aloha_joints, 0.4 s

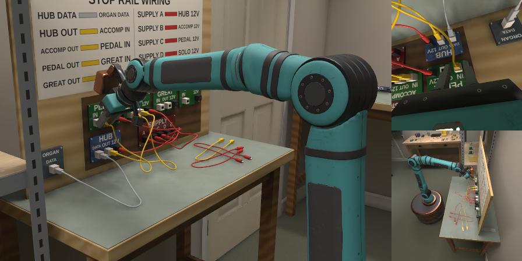R joints 16 0 99 12 35 -15, 801 -186 1039, 73 -9 -68, 13 99 1, 30. Base. Camera -80 788 1374, 49 -83 -27, -86 -51 1
[0.279, 0.007, 1.719, 0.203, 0.606, -0.267, 0.27, 0.000, 0.000, 0.000]

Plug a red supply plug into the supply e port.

[0.286, -0.030, 1.741, 0.205, 0.624, -0.271, 0.27, 0.000, 0.000, 0.000]
